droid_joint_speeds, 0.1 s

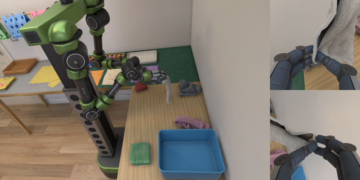R joints -21 -13 145 4 -93 15, 490 -71 366, 94 25 -22, 27 -15 95, 0, tips 0 -4 142, 12 10 147, -12 3 143. L joints -26 -25 131 13 -60 55, 464 75 237, 93 0 -37, -24 -76 -61, 0, tips 0 7 143, 12 -8 146, -12 -6 145. Torso joints 718. Base. Camera 508 -933 1062, -18 73 -66, 98 9 -17

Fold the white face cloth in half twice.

[0.08, -0.15, -0.03, 0.11, 0.16, -0.20, 1.00, 0.000, 0.000, 0.000, 0.000, 0.000, 0.000, 0.000, 0.000, 0.000, 0.25, -0.06, 0.15, 0.05, -0.29, -0.64, 1.00, 0.000, 0.000, 0.000, 0.000, 0.000, 0.000, 0.000, 0.000, 0.000, 0.000, 0.000, 0.000, 0.00]
